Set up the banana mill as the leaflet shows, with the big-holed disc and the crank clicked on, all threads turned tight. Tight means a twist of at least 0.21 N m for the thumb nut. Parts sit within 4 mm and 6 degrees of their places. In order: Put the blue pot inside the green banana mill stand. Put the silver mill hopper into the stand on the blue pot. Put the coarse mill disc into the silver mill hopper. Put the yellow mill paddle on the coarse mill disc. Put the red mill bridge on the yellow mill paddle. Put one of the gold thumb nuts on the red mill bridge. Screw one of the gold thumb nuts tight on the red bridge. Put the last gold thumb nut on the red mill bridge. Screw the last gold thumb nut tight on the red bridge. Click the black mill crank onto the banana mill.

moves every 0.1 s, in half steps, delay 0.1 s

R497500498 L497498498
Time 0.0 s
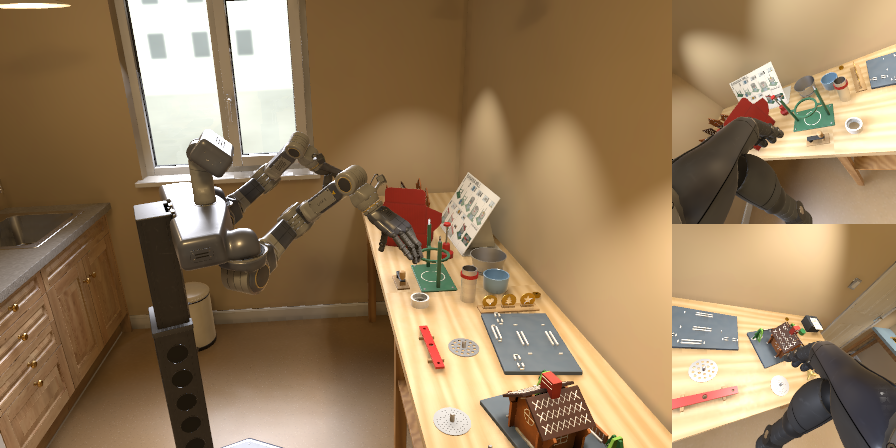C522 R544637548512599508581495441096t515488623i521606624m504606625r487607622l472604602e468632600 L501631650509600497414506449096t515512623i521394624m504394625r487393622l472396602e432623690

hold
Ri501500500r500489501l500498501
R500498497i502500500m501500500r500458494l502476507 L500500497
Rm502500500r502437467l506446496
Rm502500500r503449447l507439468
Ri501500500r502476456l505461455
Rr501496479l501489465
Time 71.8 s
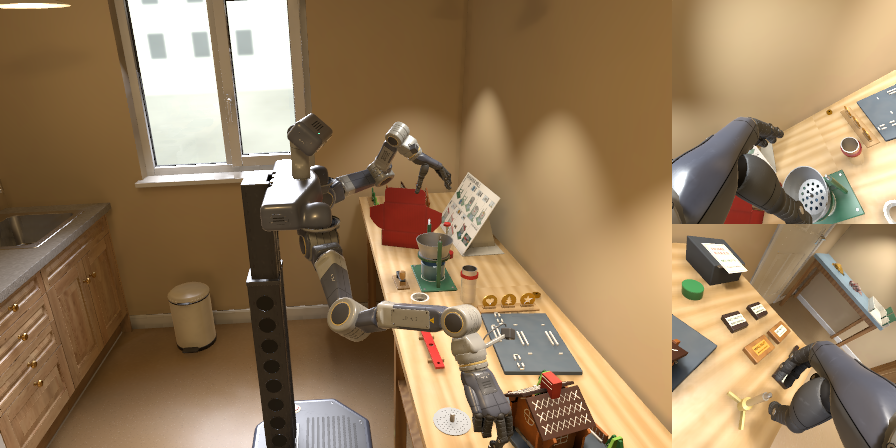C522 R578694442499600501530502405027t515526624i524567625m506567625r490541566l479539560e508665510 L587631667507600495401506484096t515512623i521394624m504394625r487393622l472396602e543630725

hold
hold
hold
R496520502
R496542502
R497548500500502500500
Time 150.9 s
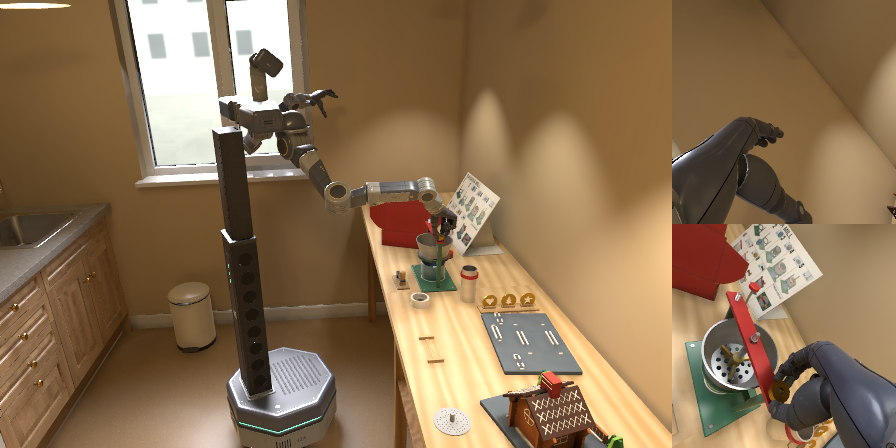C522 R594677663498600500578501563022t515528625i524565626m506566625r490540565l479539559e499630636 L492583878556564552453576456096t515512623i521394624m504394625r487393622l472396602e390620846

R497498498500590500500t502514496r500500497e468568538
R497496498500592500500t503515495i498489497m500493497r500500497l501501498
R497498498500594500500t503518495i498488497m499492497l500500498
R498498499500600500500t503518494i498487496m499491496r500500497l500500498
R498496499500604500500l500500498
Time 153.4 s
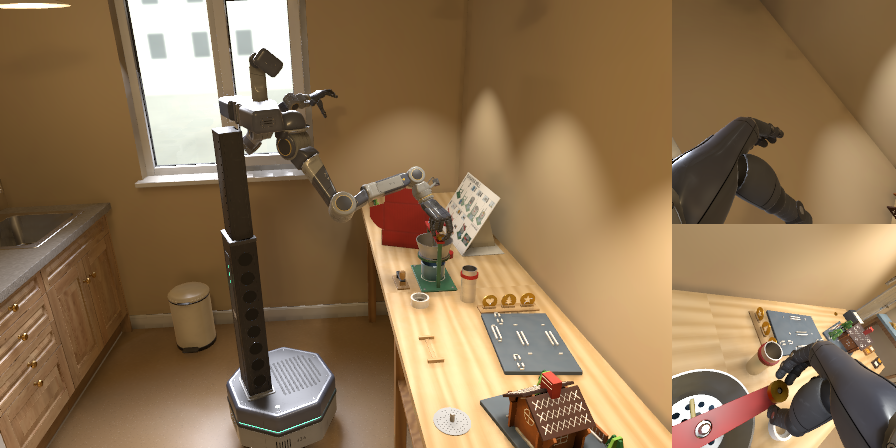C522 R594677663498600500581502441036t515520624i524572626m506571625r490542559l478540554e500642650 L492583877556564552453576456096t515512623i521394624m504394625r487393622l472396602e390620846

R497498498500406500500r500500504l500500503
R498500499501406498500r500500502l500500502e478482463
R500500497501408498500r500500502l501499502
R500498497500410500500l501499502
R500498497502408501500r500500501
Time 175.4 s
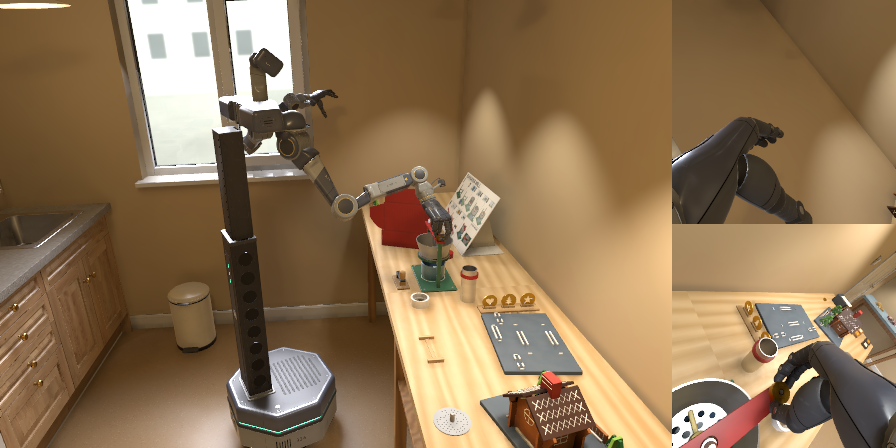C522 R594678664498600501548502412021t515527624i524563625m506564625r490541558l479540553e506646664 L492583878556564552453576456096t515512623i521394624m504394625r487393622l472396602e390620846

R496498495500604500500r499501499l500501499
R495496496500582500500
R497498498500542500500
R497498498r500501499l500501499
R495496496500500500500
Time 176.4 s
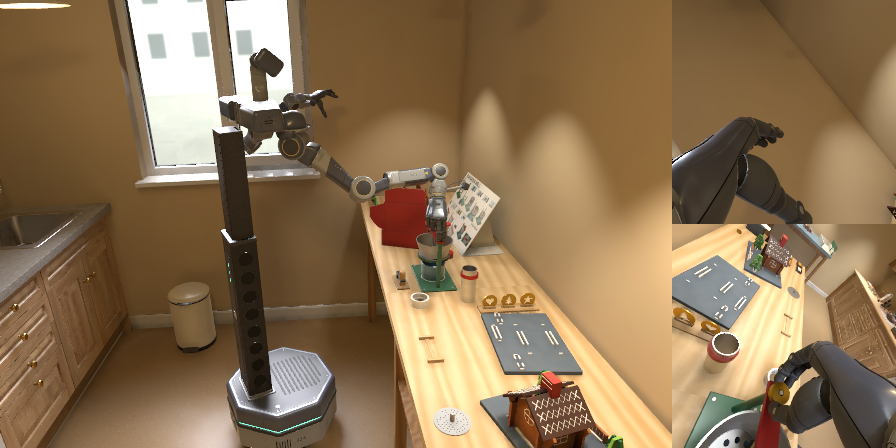C522 R594677663498600500484500401023t515525624i524563625m506564625r490542556l478542551e522633676 L492583878556564552453576456096t515512623i521394624m504394625r487393622l472396602e389620846

R497500498500416500500t499497500i500504500m500504500
R496500499500406500500t499496499i500506500m500506500r500499501e433550446
R497500500501404498500t500497500i500505500r500499502l500500501
R499500502501404498500t501499500i500504500r500498506l501498505
R500500500500406500500l501499504
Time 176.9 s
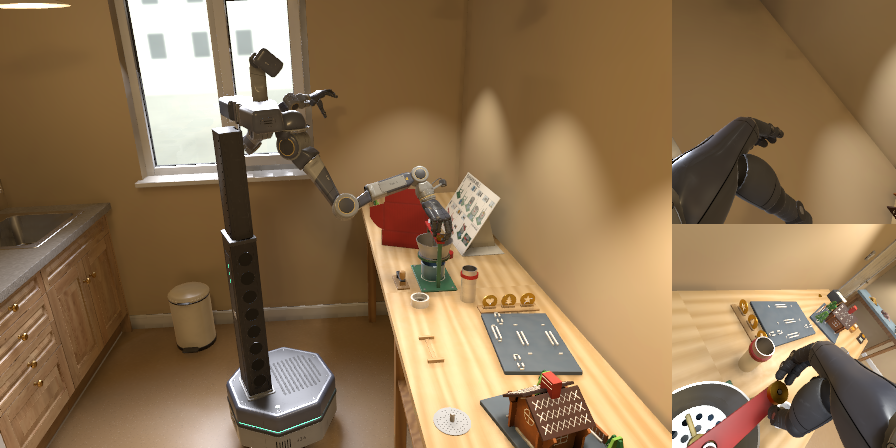C522 R594678663498600501567502426035t514521624i524570625m506571625r490541559l478540553e503647662 L491583877556564552453577456096t515512623i521394624m504394625r487393622l472396602e390620846

R500500500498406499500e452514461
R497500500498406499500t500501500i500501500r500500502l500500502
R496498499500406500500r500500502
R497498498501404498500r500500502l500500502
R498498496501404498500r500500502
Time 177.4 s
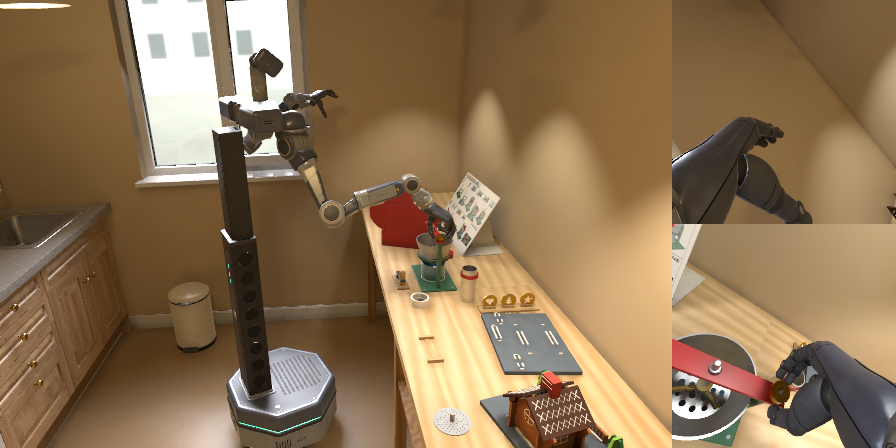C522 R594678664498600500600502507035t515522624i524572625m506571625r490540564l478540557e495647653 L492583878556564552453576456096t515512623i521394624m504394625r487393622l472396602e390620846

R498500496502406501500l501500502
R500500497502406501500
R500498500500422500500
R499496502501460498500
hold
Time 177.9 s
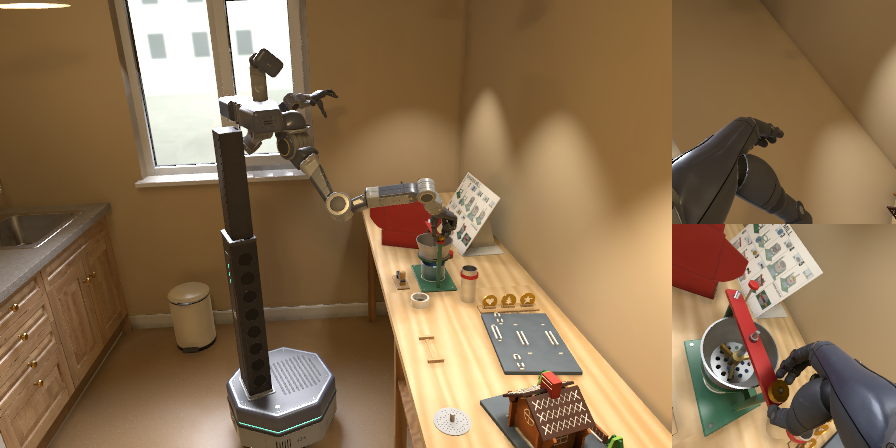C522 R594678664498600500572501570035t515522624i524572625m506571625r490540566l479540559e503638647 L492583877556564552452576456096t515512623i521394624m504394625r487393622l472396602e390620846

hold
hold
hold
Rt500503500i500497500m500497500
R498500499500502500500t500505500i500496500m500496500
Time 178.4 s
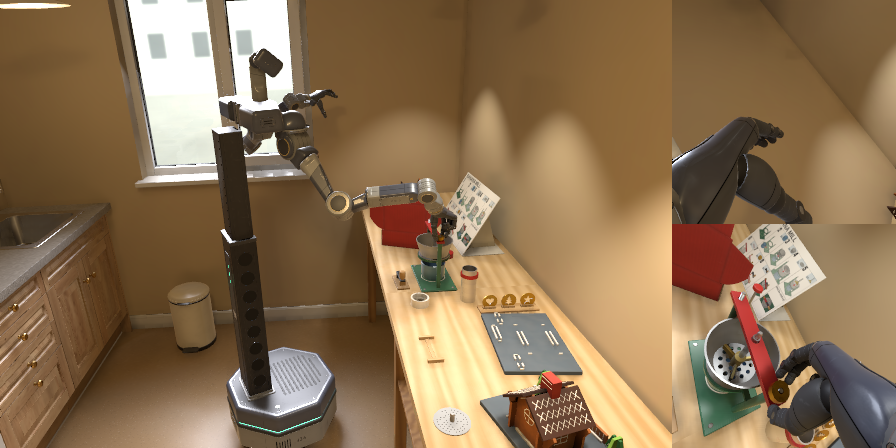C522 R594678664499600501571501570034t515522624i524571625m506571625r490540566l479540559e503638647 L492583877556564552453576456096t515512623i521394624m504394625r487393622l472396602e390620846

R498498499500504500500t500505500i500496500m500496500
R497498500500504500500t500504500i500496500m500496500
R497498500500504500500t500504500i500496500m500496500
R497498500500512500500t500499500i500496500m500496500
R496500499500544500500t500501500i499500500m499500500e473522502
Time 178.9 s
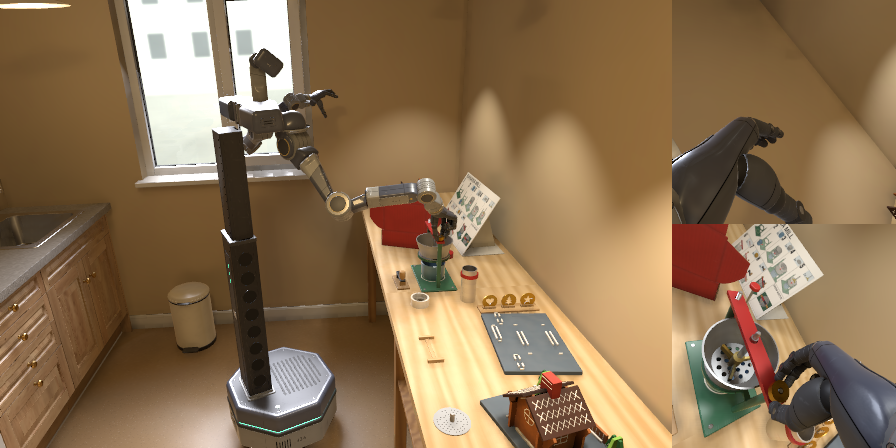C522 R594678664498600501576501566025t515526625i524566625m506566625r490540566l479540559e502639648 L492583877556564552453576456096t515512623i521394624m504394625r487393622l472396602e390620846

R496500499500580500500t501509498i499497499m500497499r500500499l500500499
R496498499500596500500t502517495i499494498m500493497r500500497l500500497
R496498499500600500500t502520494i499490497m500490496
R498498499500600500500r500500497
R498496499500602500500i498489497m499489496r500500497l501501498e520510536
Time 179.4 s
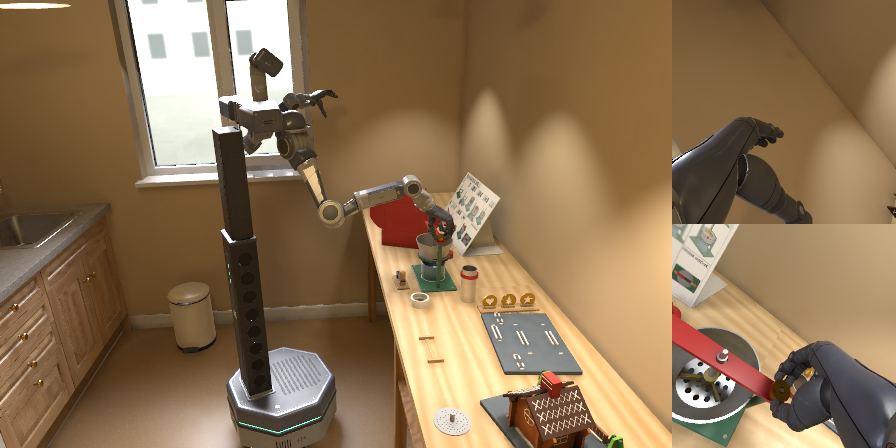C522 R594678664498600501599502487021t515530624i525566625m506566625r490540563l479540557e495648655 L492583877556564552453576456096t515512623i521394624m504394625r487393622l472396602e390620846

R498496499500606500500l501501498
R498496499500610500500r500500497l501501498
R498496499500610500500r500500497l500500498e572468545
R498496499499610502500
R500496497499608502500r500501498l500500498
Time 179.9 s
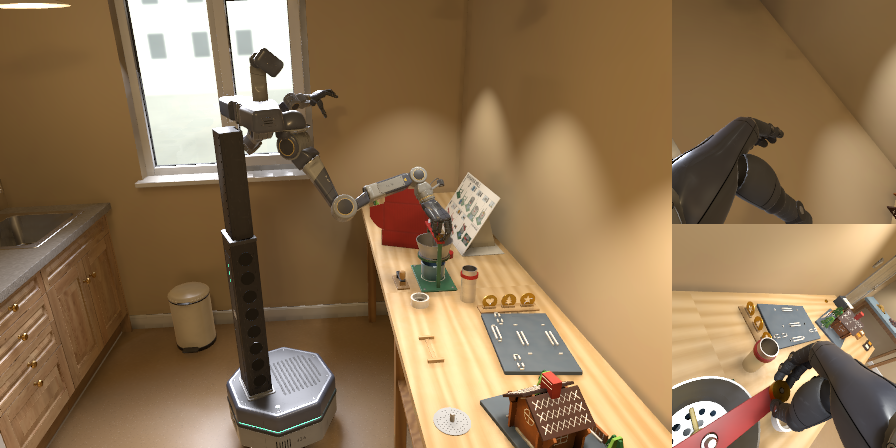C522 R594678664498600501540501408021t515529624i524565625m505565625r490540559l479540553e510643666 L492583878556564552453576456096t515512623i521394624m504394625r487393622l472396602e390620846

R500496497500604500500
R497496498500584500500
R496496499500546500500t503519494m501492497r499501499l500501499
hold
hold
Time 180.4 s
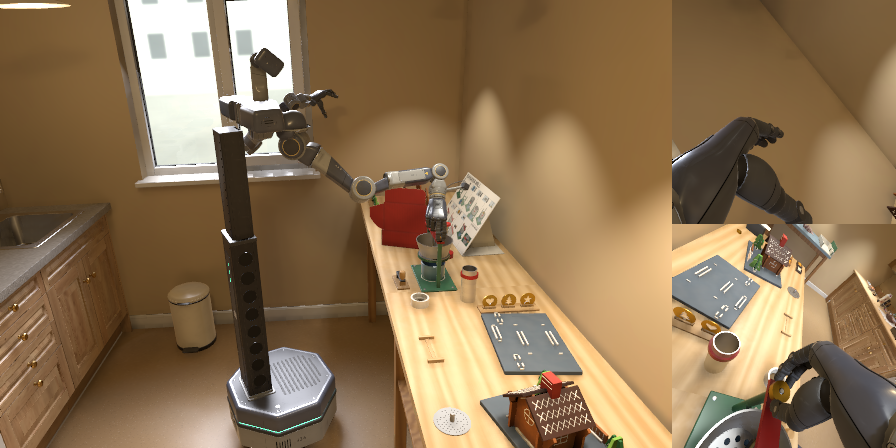C522 R594678664498600500481500402021t515529624i524565625m506565625r490541557l478541552e522633677 L492583878556564552452576456096t515512623i521394624m504394625r487393622l472396602e389620846

Rr500501499
hold
R498496499t502516495i498491497m500493497
R498496499500498500500t501507498i499496499m500497499
R498496499500494500500t500499500i500501500m500501500r500499500
R498496499498466499500t500498500i500502500m500502500e477524475
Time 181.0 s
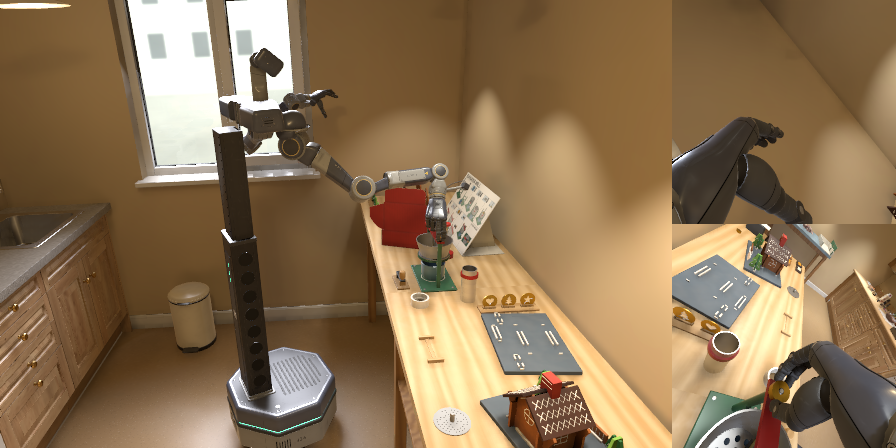C522 R594678664498600500483500402022t515528624i525566625m506565625r490542556l478542551e522633677 L492583878556564552453576456096t515512623i521394624m504394625r487393622l472396602e389620846

R498496499500430497500t500497500i500503500m500503500
R496500499500410500500t500497500i500504500m500503500
R495500496500404500500t500495500i500504500m500504500r500499502l500499501
R497500498500404500500r500499506l500498505e434538452
R497500500500406500500t500498500i499502500m500502500l500499504
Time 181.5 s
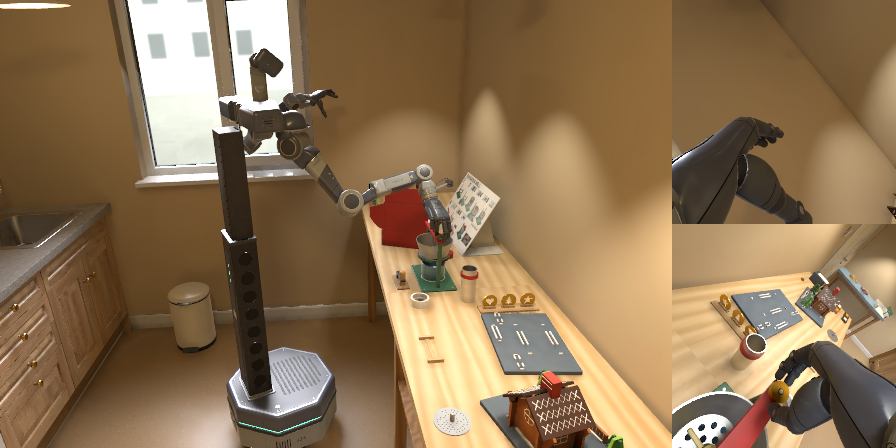C522 R594678664498600500552501414032t515523624i525570625m506570625r490540558l478541552e505646663 L492583878556564552453576456096t515512623i521394624m504394625r487393622l472396602e390620846

R497500500500406500500l500499502
R498500499500406500500r500500502l500500502
R498500499501406498500r500500502e468498460
R498500499501406498500r500500502
R498500496500406500500r500500502l501500502
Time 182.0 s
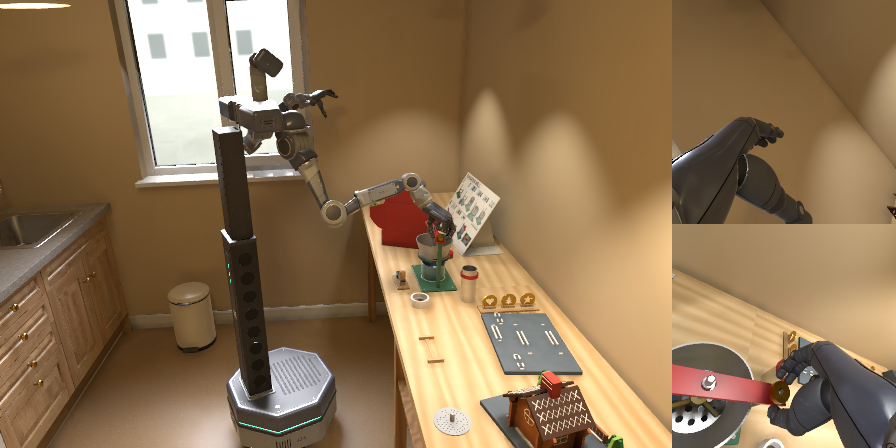C522 R594678664498600500599502486035t515522624i524572625m506572625r490540564l478540557e495648653 L492583878556564552453576456096t515512623i521394624m504394625r487393622l472396602e390620846

R498500496500404500500r500500502
R498498499500404500500
R498498499502408501500l500500501
R498496499503438500500
R500496500501474498500l500499501
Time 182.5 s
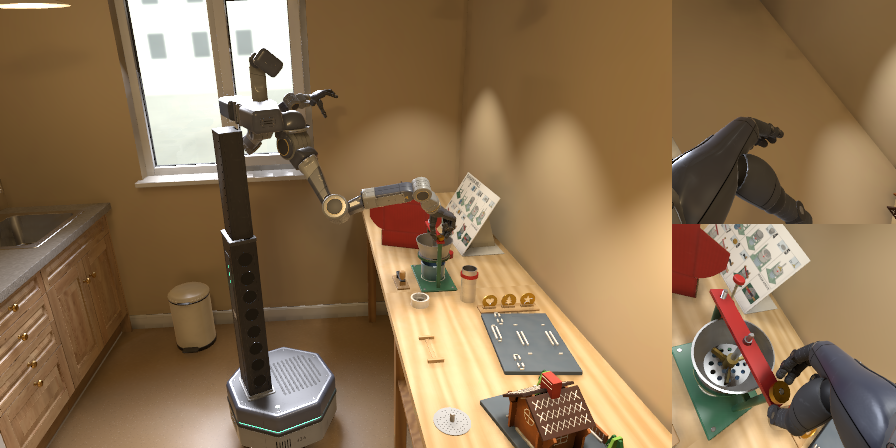C522 R594678664498600500575501566035t515522624i524572625m506572625r490540566l479540559e502638647 L492583877556564552453576456096t515512623i521394624m504394625r487393622l472396602e390620846

R497498500
hold
hold
hold
Rt500505500i500495500m500495500
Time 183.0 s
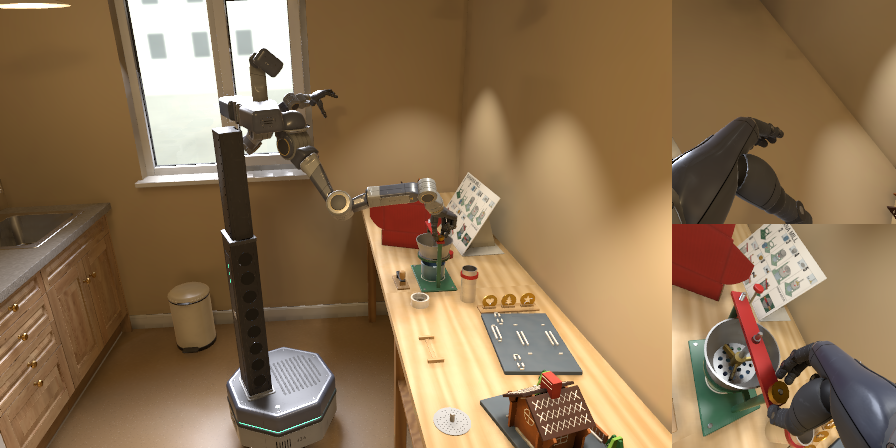C522 R594678664499600500571501570035t515522624i524572625m506572625r490540566l478539560e503637647 L492583877556564552453576456096t515512623i521394624m504394625r487393622l472396602e390620846

hold
Rt500505500i500495500m500495500
Rt500504500i500495500m500495500
Rt500499500i500495500m500495500
Rt500501500i500499500m500499500
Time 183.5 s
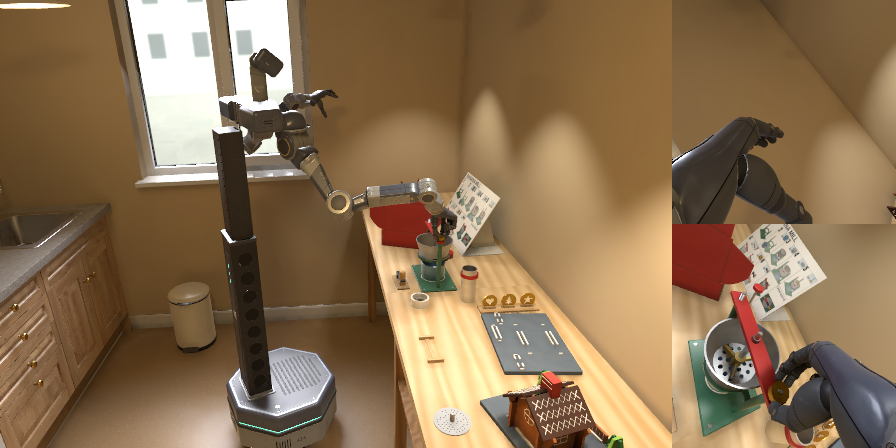C522 R594678664499600500571501570025t515526625i524566626m506566626r490540566l478539560e503637647 L492583877556564552453576456096t515512623i521394624m504394625r487393622l472396602e390620846

Rt501514496i499495498m500494497r500500499l501500499
Rt503530490i498488496m499487494r500500497l501500497
Rt505541481i497481493m499480490
Rr500500497l501500497
R497498500500514500500t505539481i497480492m499479490r500500497l501501497
R498498499500550500500
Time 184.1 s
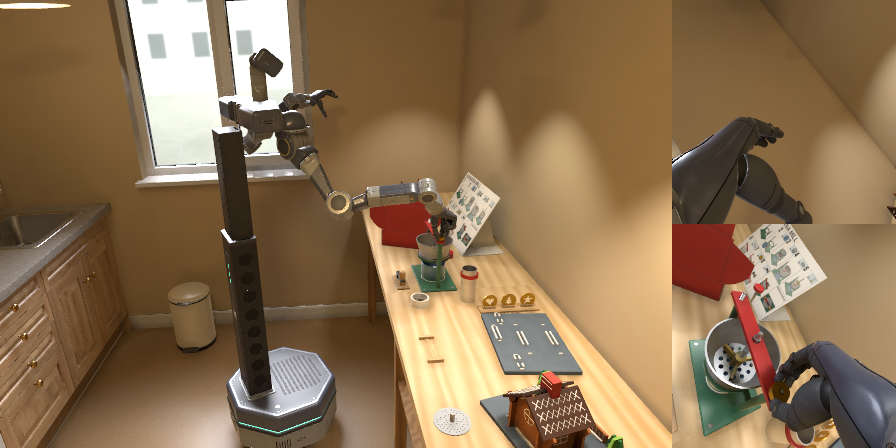C522 R594678664498600500572501569020t515529624i523564625m507565625r490540562l479539556e502638647 L492583877556564552453576456096t515512623i521394624m504394625r487393622l472396602e390620846

R498500499500580500500r500500497l500500498
R498500499500590500500r500500497l500500498e464536518
R498500499500592500500
R500500497500592500500
R498500496500578500500i497482493m498477489r500501498l500501499
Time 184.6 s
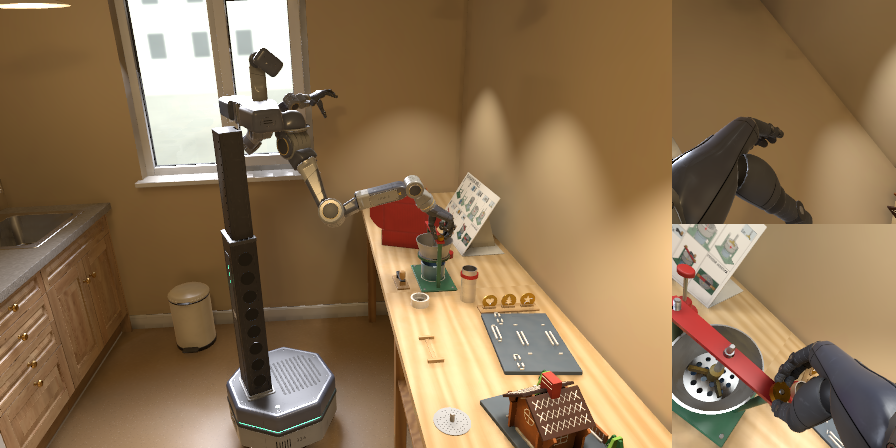C522 R594678664498600500600502502020t510530623i524563625m507566626r490540558l479540553e495647653 L492583878556564552453576456096t515512623i521394624m504394625r487393622l472396602e390620846

R498498493500544500500t513538482
R498498493500514500500
Ri497481493r499501499l500501499
Rm502481490
R498498499500506500500
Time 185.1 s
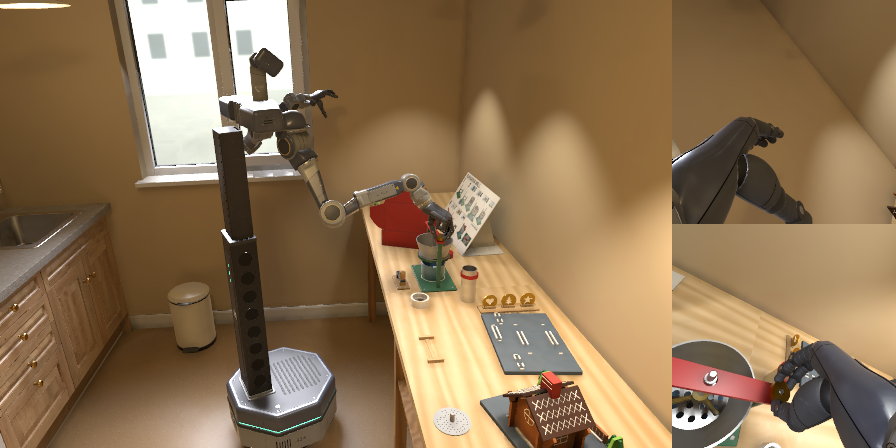C522 R594678664499600500597501475018t514530624i524564625m503563625r490541557l479541552e495648655 L492583878556564552453576456096t515512623i521394624m504394625r487393622l472396602e390620846

R498500499500522500500i496479492r500502499
R498500499500534500500
R498500499500538500500e518496509
R498500499500532500500
R498498499500518500500
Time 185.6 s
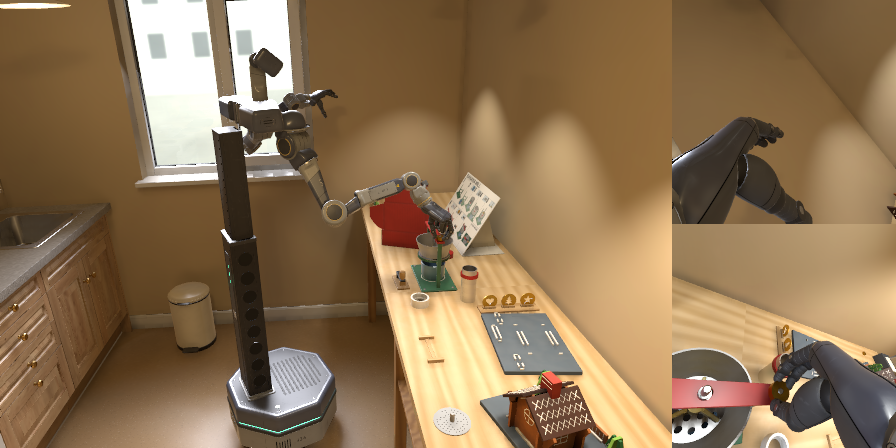C522 R594678664499600500588501452019t514530624i525564625m505563625r490543556l478541551e498648658 L492583878556564552453576456096t515512623i521394624m504394625r487393622l472396602e390620846

hold
hold
hold
R500500500500516500500
R500500500500530500500
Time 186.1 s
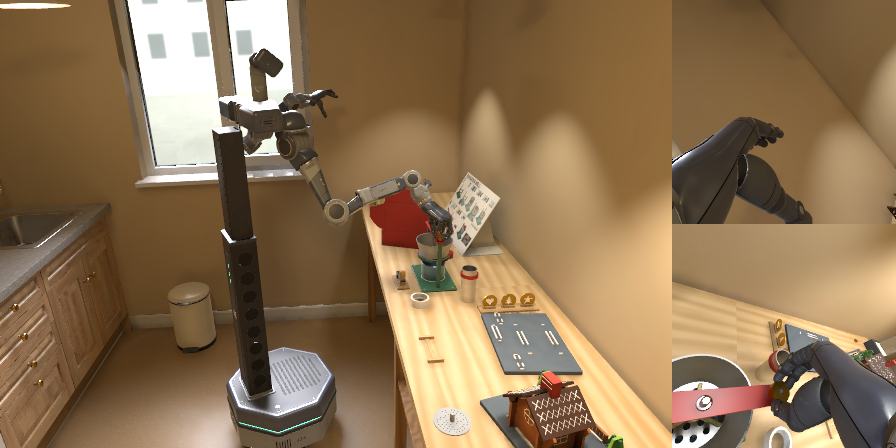C522 R594678664499600500585501448019t514530624i525564625m505563625r490543556l478541551e498648658 L492583878556564552453576456096t515512623i521394624m504394625r487393622l472396602e390620846

R500498500500524500500
hold
Rt512538481i496480491
hold
hold
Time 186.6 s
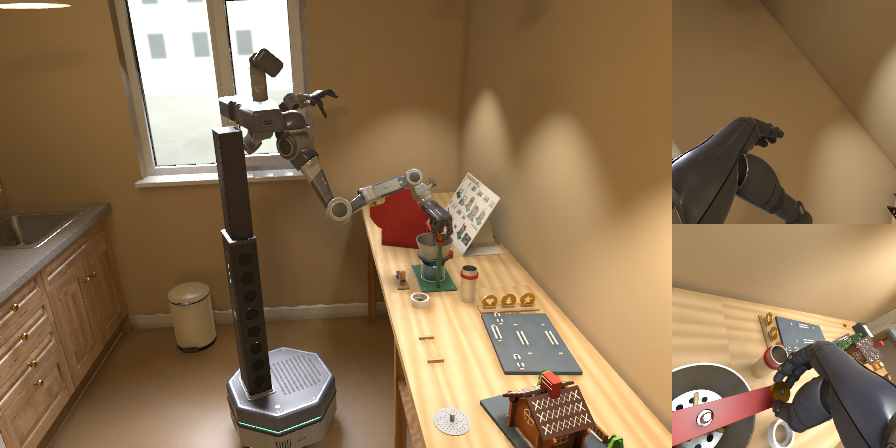C522 R594678664499600500577501436018t512530624i525563625m505564625r490543556l478541551e501648660 L492583878556564552453576456096t515512623i521394624m504394625r487393622l472396602e390620846

R500500500500516500500
R502498501500530500500
R502498501500524500500
Rt514539481i494480492
hold
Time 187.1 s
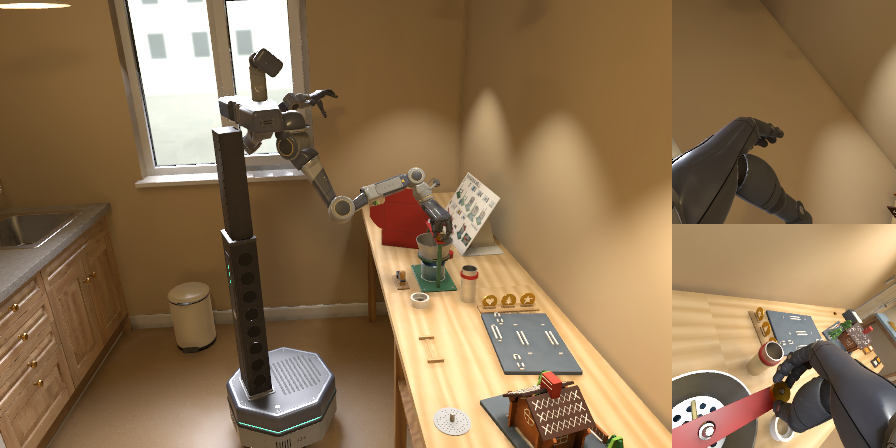C522 R594678664499600500567501425018t510530623i526562624m506564625r490543556l478541551e504647662 L492583878556564552453576456096t515512623i521394624m504394625r487393622l472396602e390620846

R500498500
R500498500500504500500
R500500500502518501500t515539480
R502500501502530501500
R502498501500522500500
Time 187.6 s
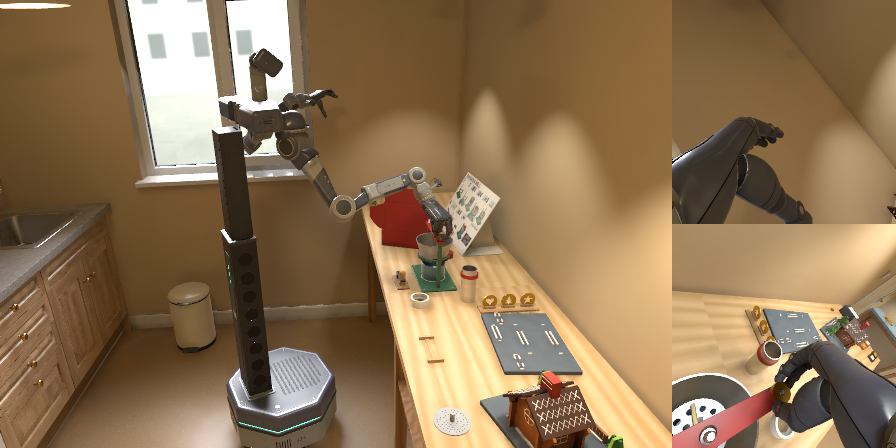C522 R594678664498600500560501420019t511529624i522564625m506563625r490543556l478541551e506645664 L491583877556564552453577456096t515512623i521394624m504394625r487393622l472396602e390620846

hold
Rt516540480m499481491
hold
R503498502500504500500
R503498502500518500500
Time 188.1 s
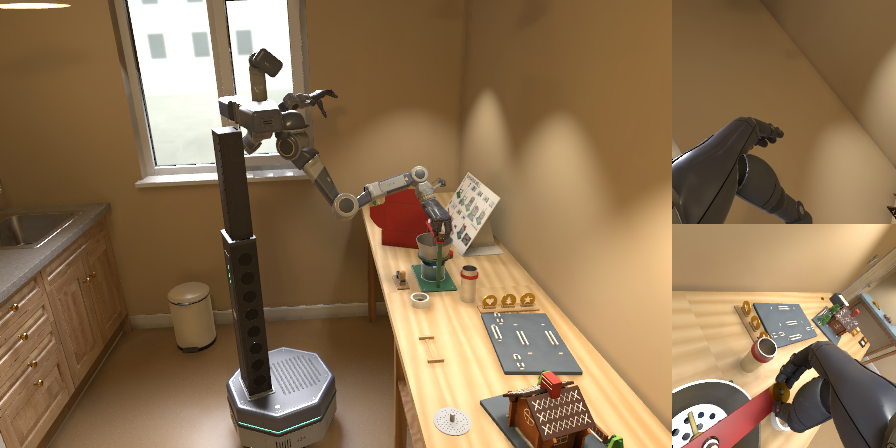C522 R594678664498600500555501416019t511529624i521564625m506563625r490543556l478541551e507645664 L492583877556564552453576456096t515512623i521394624m504394625r487393622l472396602e390620846

R506498502501530498500
R506498502501522498500e521484509
R505498504t518540479
hold
hold
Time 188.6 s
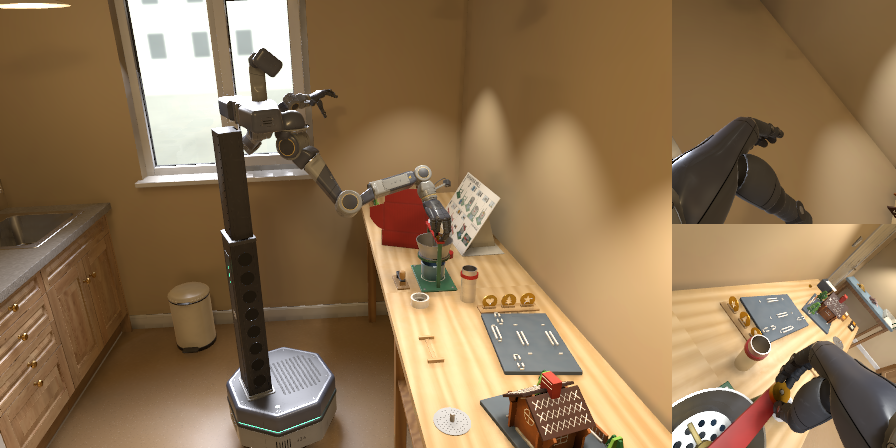C522 R594678664498600500542501409019t510529624i521563625m506563625r490543556l478541551e510643666 L491583878556564552453576456096t515512623i521394624m504394625r487393622l472396602e390620846

R508498503500518500500t519541479
R509498502500532500500
R508498503501524498500
hold
hold
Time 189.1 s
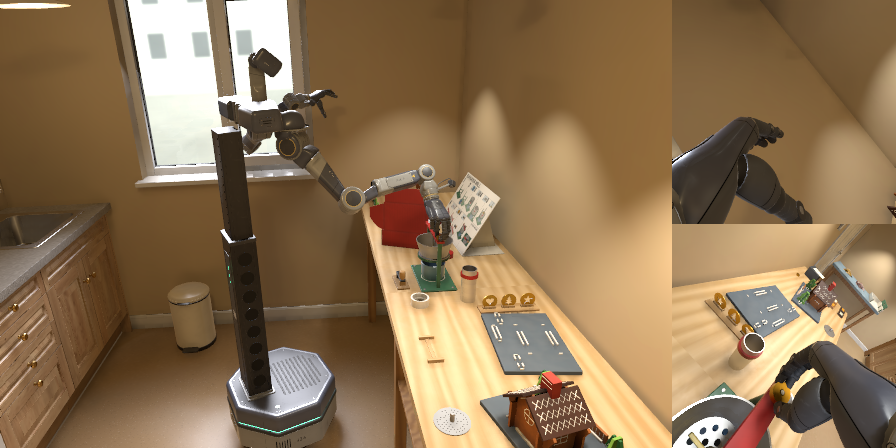C522 R594678664498600500529501404019t509529624i521563625m506564625r490543556l478541551e513641668 L491583878556564552453576456096t515512623i521394624m504394625r487393622l472396602e390620846

hold
R507498500500518500500
R507498500500532500500
R507498500501524498500
hold
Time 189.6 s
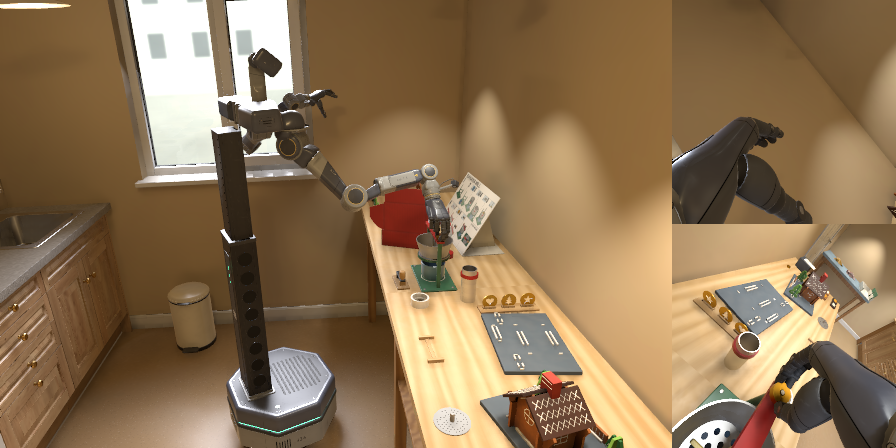C522 R594678664498600500516500401019t508529623i521563625m506564625r490543556l478541551e517638671 L491583878556564552453576456096t515512623i521394624m504394625r487393622l472396602e390620846

hold
hold
R507498500501518498500
R507498498500532500500
R506498499500524500500
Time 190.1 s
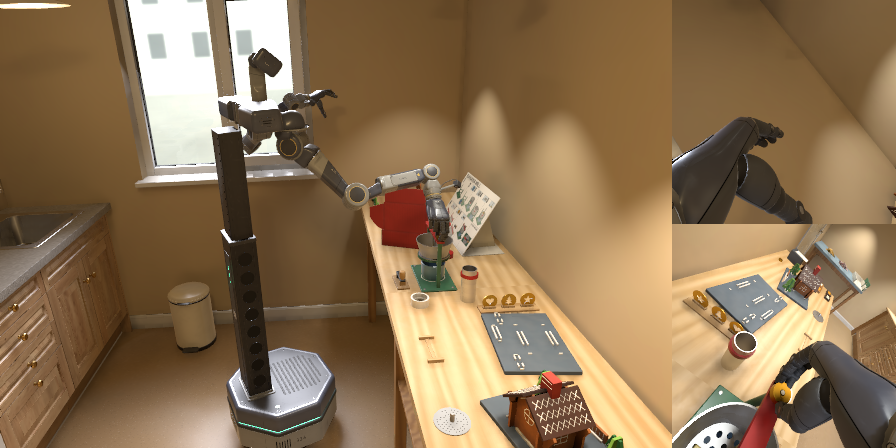C522 R594678664498600500510501401019t507529623i521562625m506564625r490543556l478541551e518637672 L491583878556564552453577456096t515512623i521394624m504394625r487393622l472396602e390620846

R506498499
Rt524541479m499479490
hold
R506498499500506497500
R506498499501520498500
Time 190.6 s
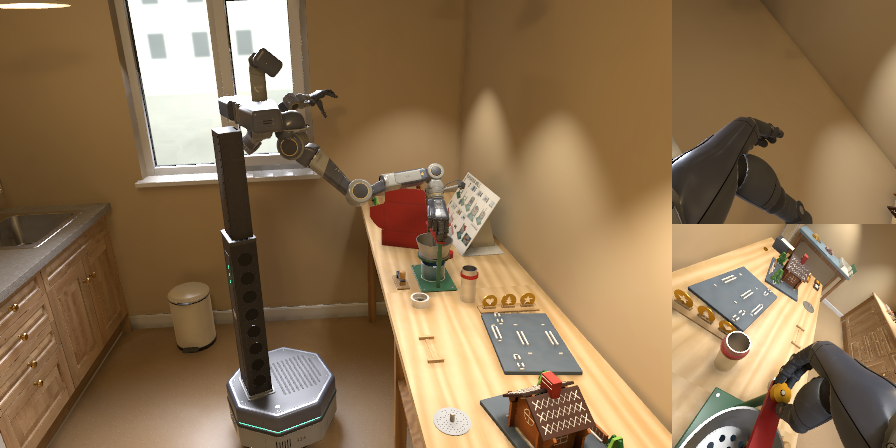C522 R595678664498600500500500400018t506530623i522562625m504564625r490543556l478541551e520635674 L491583878556564552453577456096t515512623i521394624m504394625r487393622l472396602e390620846

R505498496501532498500m501481491
R505498496501524498500
hold
R504498498
hold
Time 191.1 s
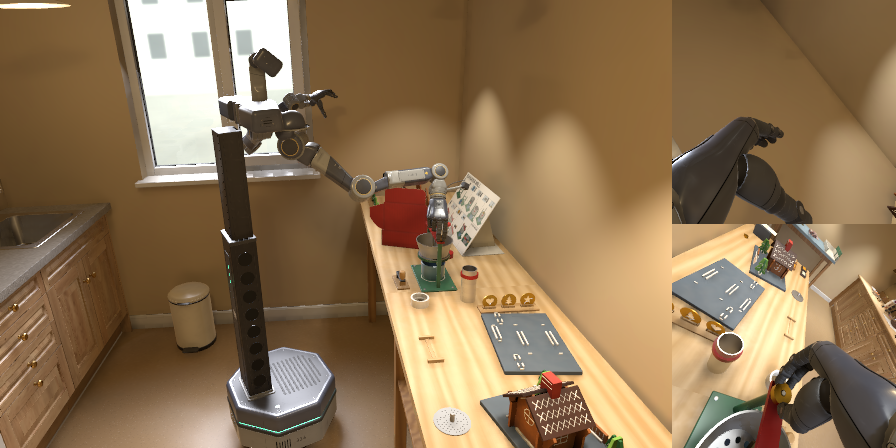C522 R595678663498600500486500401018t504530623i522562625m503564625r490543556l478541551e523632676 L491583878556564552453576456096t515512623i521394624m504394625r487393622l472396602e390620846

R504498498500506500500
R505498496500520500500
R505498496500532500500
R505498496501524498500
Ri498480491m503483492
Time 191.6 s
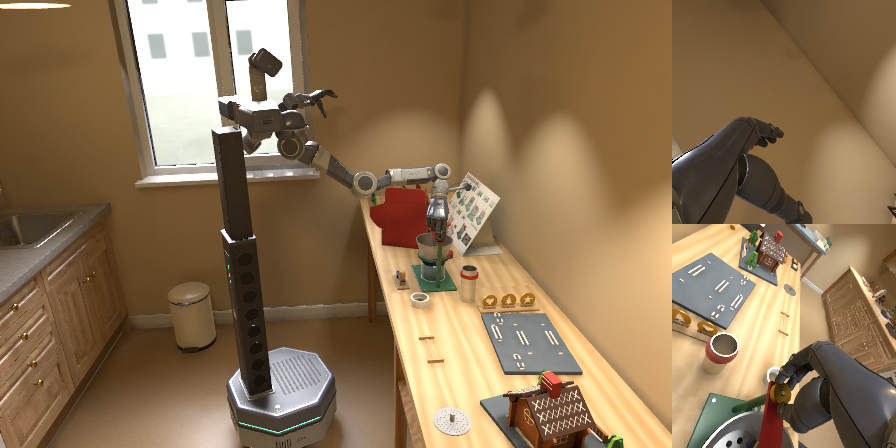C522 R594678663497600500473499404017t504531623i522562625m502562625r490543556l478541551e526627679 L491583878556564552453577456096t515512623i521394624m504394625r487393622l472396602e390620846

hold
R508498496501504498500
R508498496i497479491m501482491
R502502497500500500500
hold
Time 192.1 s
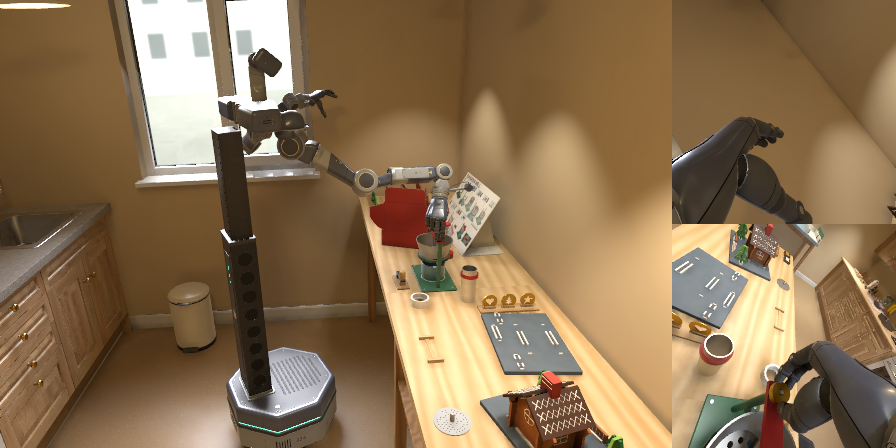C522 R594678663497600500471499404017t505531623i523563625m505562625r490543556l478541551e526628679 L491583878556564552453577456096t515512623i521394624m504394625r487393622l472396602e390620846

hold
hold
R508500496t519535484i498481492m500484492
R511498496501500496500t510515496i499492497m500493497
Rt500499500i500501500m500501500
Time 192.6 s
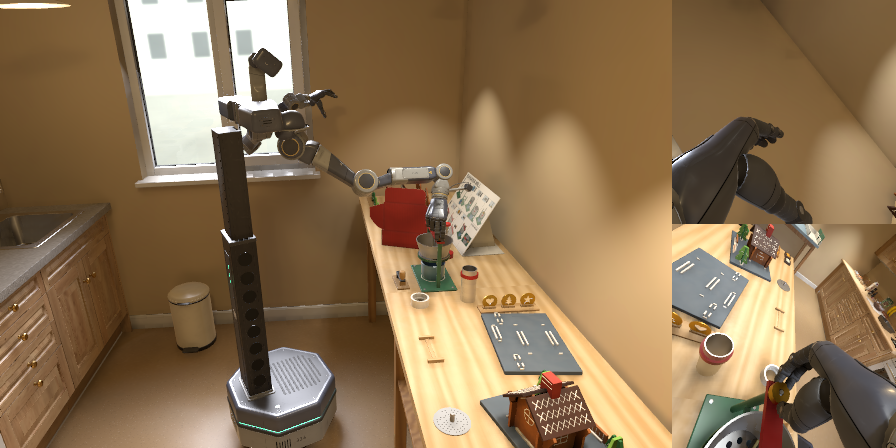C522 R594678663497600500472499404017t505531623i524563625m505563625r490543556l478541551e526628679 L491583878556564552453577456096t515512623i521394624m504394625r487393622l472396602e390620846

R511498496500496497500t500498500i499502500m500502500
R510498497501484498500t501497500i499503500m500502500
R506498499500472500500t503497500i499505500m500502499
R497500500500466500500t506492500i500508500m501506499r500499504l500500502
R492498501500466500500t509493501i501505500m501507499l500499503
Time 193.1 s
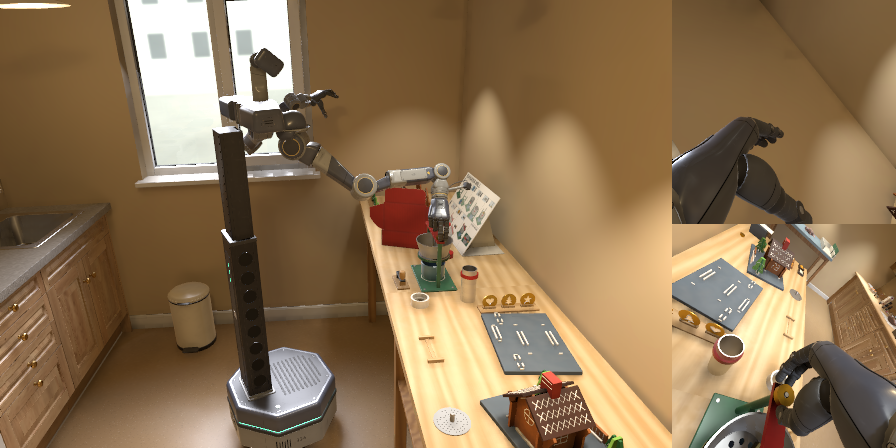C522 R596678663499600500490500400030t506524623i523569625m505569625r490543556l478541551e522633676 L492583878556565552452576456096t515512623i521394624m504394625r487393622l472396602e390620846

R490498503500466500500t508496501m501505500r500498507l501498506
R493498502500466500500t505500501i501501501m501500501
R497500500500466500500t502502501r500500503l500500503
R497500500500466500500r500500502l500500502
R496500499500466500500t501501500r500500502l500500502
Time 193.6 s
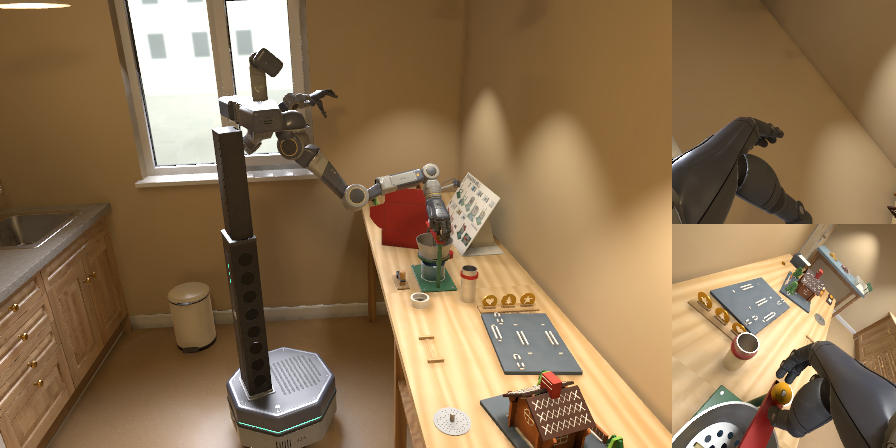C522 R595677664498600500522500403036t514521624i524572626m506572625r490541563l478540558e515640671 L492583878556564552453576456096t515512623i521394624m504394625r487393622l472396602e390620846

R496500499501466498500
R496500499501466498500r500500502
R496500499500466500500
R496498499500466500500e477510477
R496500499500466500500
